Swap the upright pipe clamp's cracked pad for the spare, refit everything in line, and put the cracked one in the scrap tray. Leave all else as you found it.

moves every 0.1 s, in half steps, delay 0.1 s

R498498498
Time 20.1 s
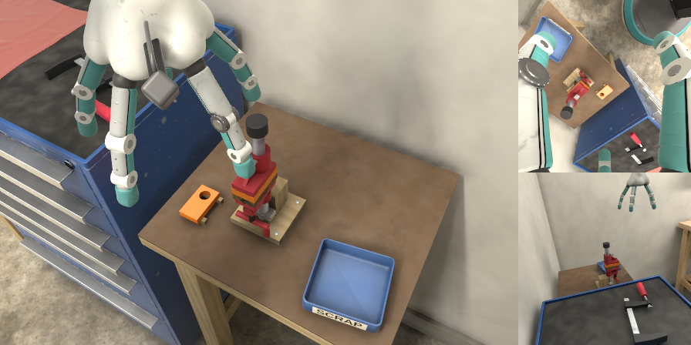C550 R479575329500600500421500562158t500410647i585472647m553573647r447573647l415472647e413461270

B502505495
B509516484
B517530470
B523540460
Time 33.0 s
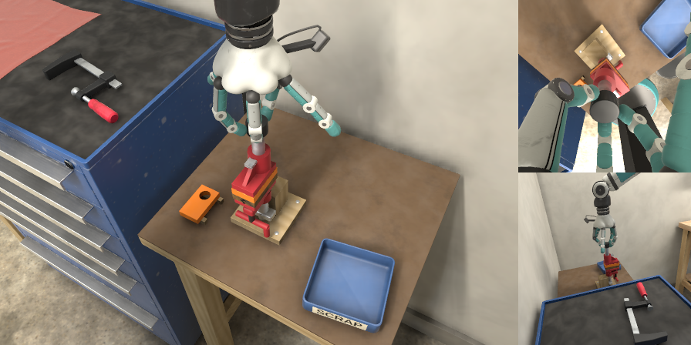C550 R496615372500600500443500418030t500476647i612464630m513518648r487518647l388464630e425514309

Rt500521488i495501505m488484489r511485490l505501505
Rt500529481i494502505m484478483r515479483l506502505
Rt500527482i494502505m485479484r514480484l506502505
R499496497502498501500i494502505m485478484r514479484l506502505
R499496497502496501500i494502505r514479485l506502505
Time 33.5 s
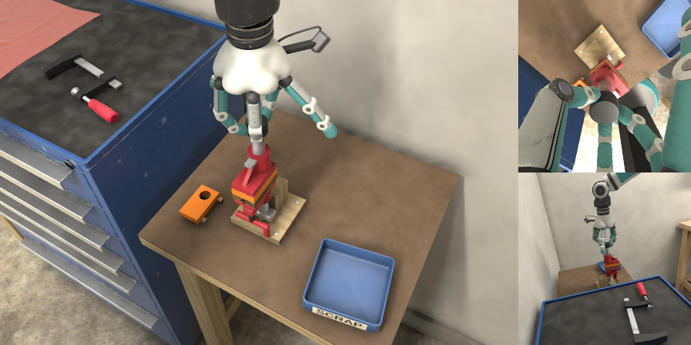C550 R496616372500600499443500418026t500478645i607465634m511517646r488517646l393465634e425514309

R498496499501494498500i494502504m486478485l506502504
R498496499501492498500i494502504l506502504
R498496499500490500500i495502503m487478485l505502503
R498496499500476500500i494502504l506502504
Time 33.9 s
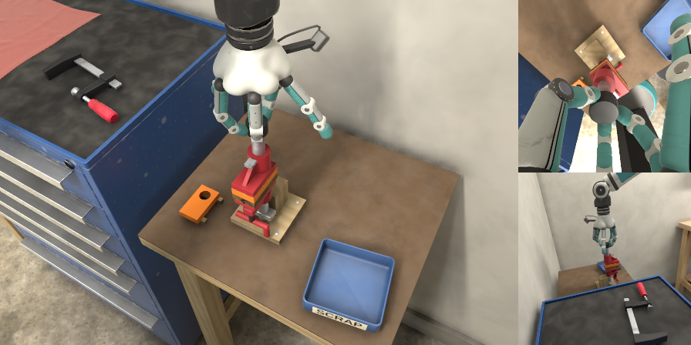C550 R496616371500600500446500416026t500478645i599468640m511517646r487517646l401468640e425514309

R498496499500454500500
R498496499500430500500i495501502m489477485r517481485l505501502
R499496497500410500500i498500501m491475485l502501501
R499494497500400500500t500525484i499500500m494473485r520485485l501500500
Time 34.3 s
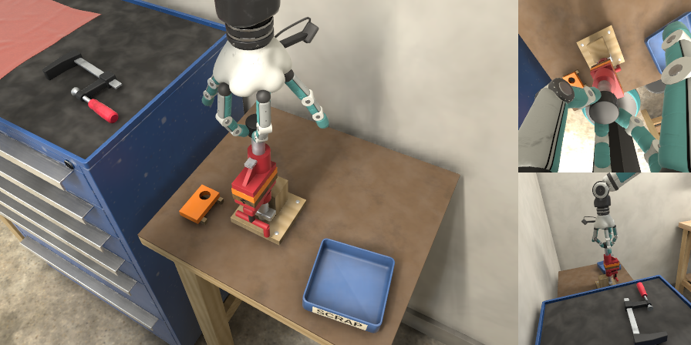C550 R496616372500600500476500403026t500479645i594470643m507520646r484513646l406470643e425514309

R499494497502396501500i497501501m496472485r522485485l503501501
R498494499502394501500
R501494498500394500500t499523487m493475486r517485487l503501501
R500494500500396500500t499525484i499501501m489474483r516483485
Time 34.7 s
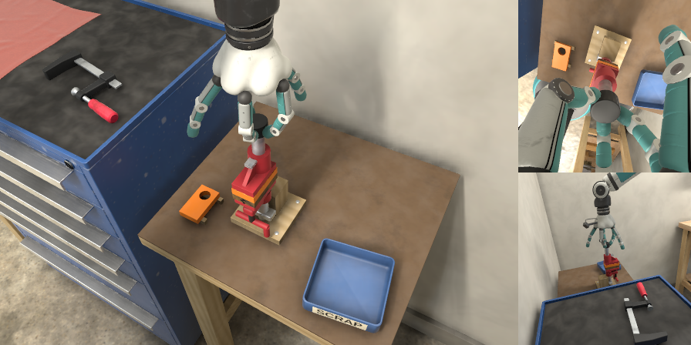C550 R496616371500600500550500413025t500479645i590470645m511518647r488516646l410471645e425514309

R500494500502396501500t499526484r515483486
R499494502502396501500t499526484
R499494502500396500500t499526484
R499494502500396500500
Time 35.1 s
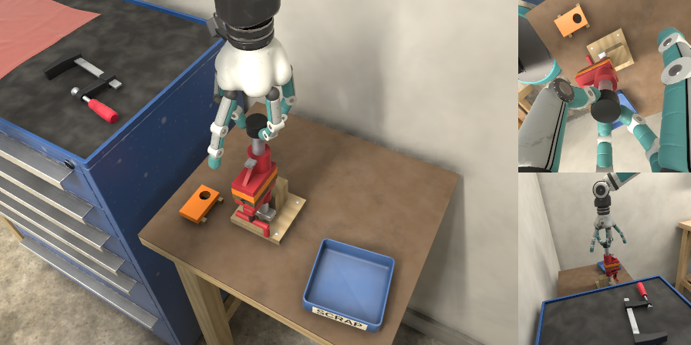C550 R496615371500600500597500474025t500479645i589471645m512518647r489516646l411471645e425514309

R497494501500396500500
R497494501500396500500
R496494500500396500500m489473483
R496494500500396500500
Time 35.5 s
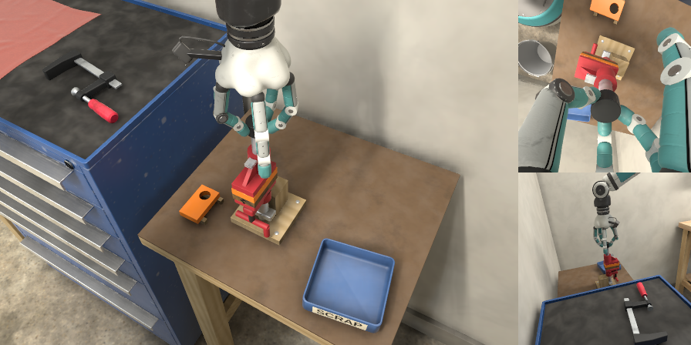C550 R497615371500600500586500550025t500479645i589471645m512518647r489516646l411471645e425514309

R496494500500396500500
R494494499500396500500
R495494497500396500500
R495494497500396500500
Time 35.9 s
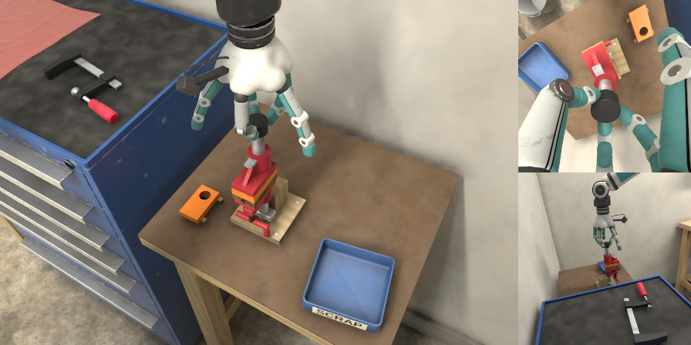C550 R497615372500600500525500597025t500479645i589471645m512518647r488516646l411471645e425514309

R495494497500396500500m490473482
R496492496500396500500
R496492496498396499500
R496492494498396499500
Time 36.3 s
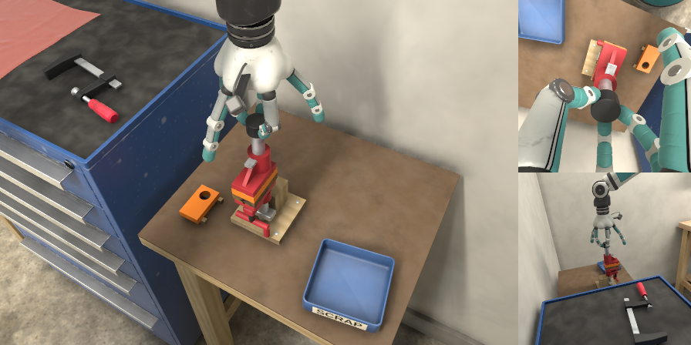C550 R497615372500600501449500586025t500479645i589471645m512518647r488516646l411471645e425514309

R496492494500396500500
R496492494500396500500
R499492493500396500500
R499492493500398500500
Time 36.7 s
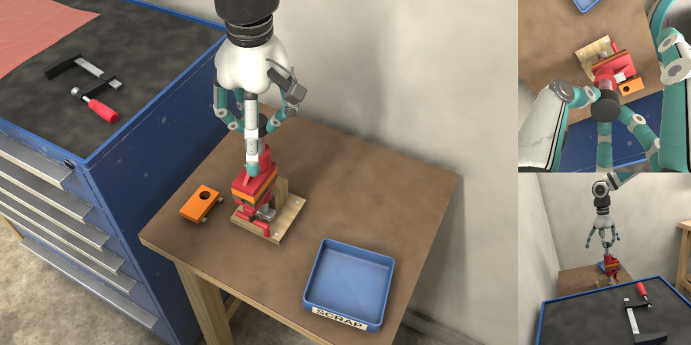C550 R496615372500600500403500525025t500478646i589471645m512517647r489515646l411471645e425514309

R499492493500410500500
R501492494500428500500m490472482r515484486
R501492494500460500500
hold
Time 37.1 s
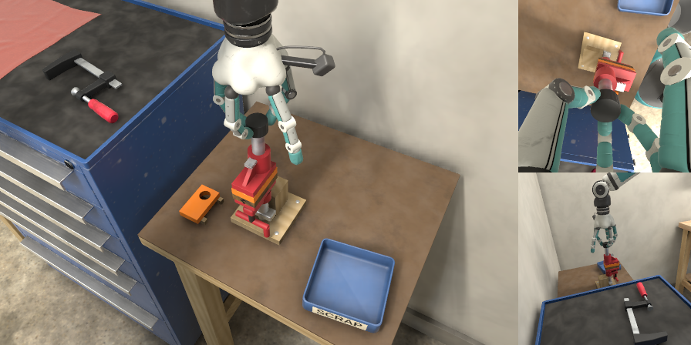C550 R496615372500600500409500460025t500478646i589471645m512517647r489516646l411471645e425514309

R503492495500498500500
hold
hold
R504494493500504500500t500519489m490481488r510488491
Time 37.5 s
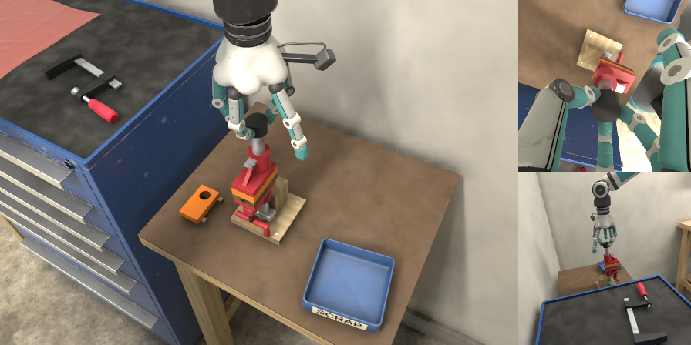C550 R496615372500600500411500454025t500478646i589471645m513517647r490516645l411471645e425514309

R504496493502506501500t500506497m498494497r503496498
R504496493502506501500t500499500m501500500r500501500
R503496495500508500500
R503496495498510499500m501500500r500500499
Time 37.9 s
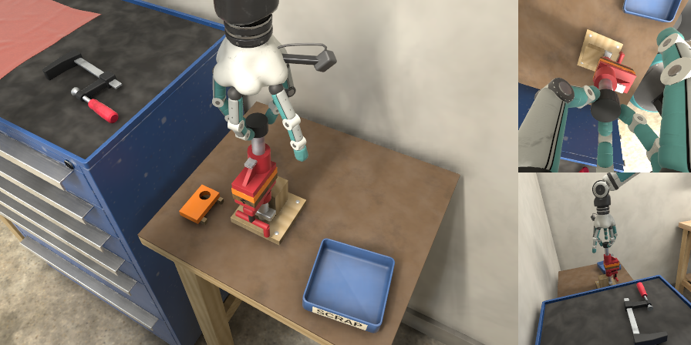C550 R496615372500600500410500456028t500477646i589471645m513518647r489517646l411471645e425514309

R501498494500516500500t500500499r500500499
R501498494500536500500t500497499m502502499r499501499
R500498496500558500500t500492500i509497495m505507499r495506499l491497495
R499498497500580500500t500491500i513496492r493508499l484495491
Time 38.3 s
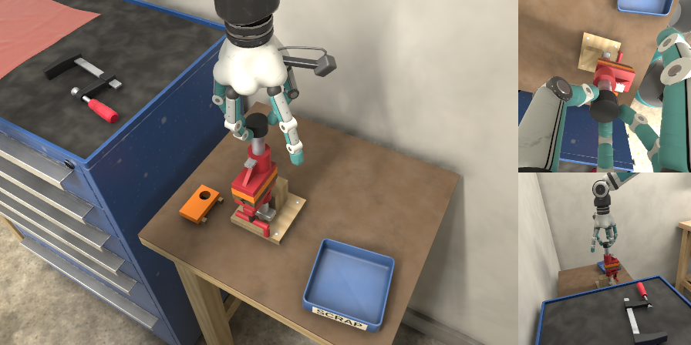C550 R496615372500600500405500470032t500475646i589471645m514519647r487519646l411471645e425514309

R499498497500596500500t500494501i516494489r493507500
R499498497500602500500t500499501i513496491r496504501l488496492
R499498497500602500500i512496491r499501501l490497492
R501498498500604500500
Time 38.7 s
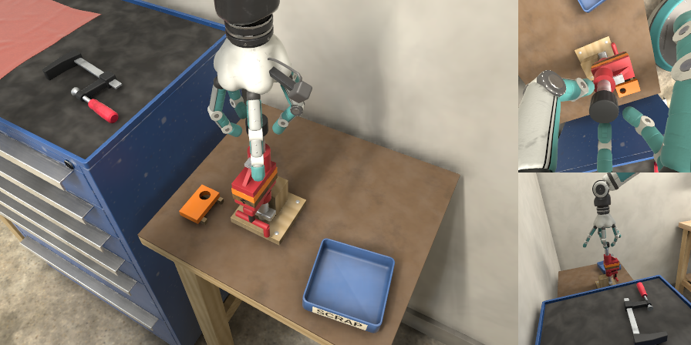C550 R496615372500600500407500536049t500467646i604466636m519525646r481527646l396466636e425514309

R501498498500604500500i504498496l495498495
R499498497500604500500l497499497
R499498497500604500500i501500499
R499498497500604500500i504499496
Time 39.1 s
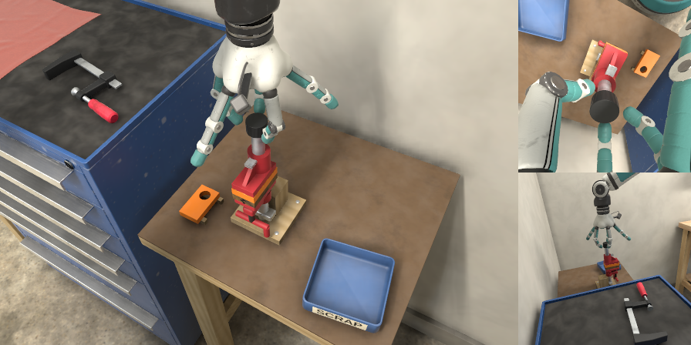C550 R496615372500600500469500595049t500468647i610464632m519526646r481527646l388464630e425514309

R499498497500604500500i504499496
R499498497500602500500
R499498497502602501500i503499497
R499500497503604499500i502499498
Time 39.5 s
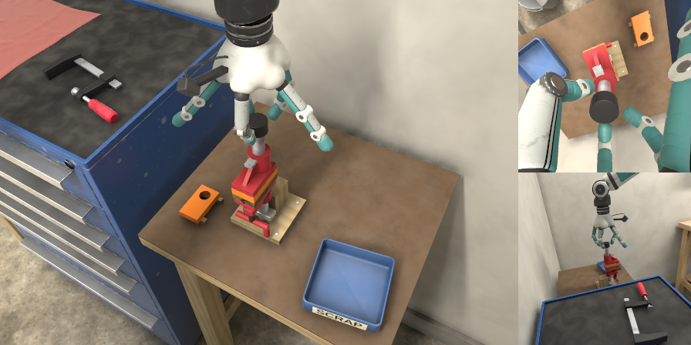C550 R496615372500600499536500593049t500468647i611464631m519526646r481527646l388463629e425514309

R500498496500604500500
R499498497500604500500i503499497
R501498498500604500500
R499498497500604500500
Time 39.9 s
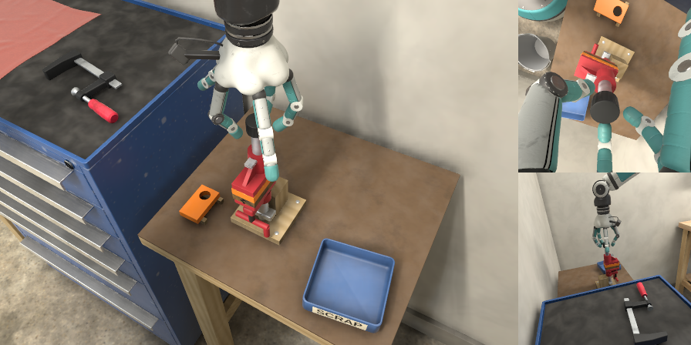C550 R496615372500600500592500540049t500468647i611464631m519526646r481527646l388463629e425514309

R499498497500604500500
R499498497500604500500
R499498497502604501500
R500498496502604501500
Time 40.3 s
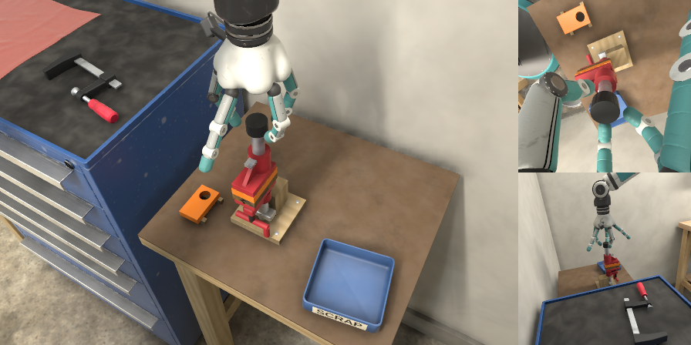C550 R496615372500600499593500463049t500468647i611464631m519526646r481527646l388463629e425514309

R500498496500602500500
R501498498500602500500
R500498500500604500500
R499498497500604500500
